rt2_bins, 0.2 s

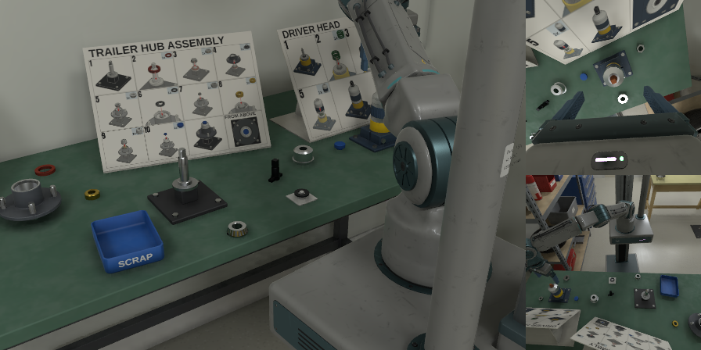R 570 -471 212, 4 -3 -100, -40 -92 1, 110. Camera -346 613 648, 70 -53 -47, -61 -79 -2

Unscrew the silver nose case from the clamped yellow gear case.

0 133 128 118 133 133 109 0
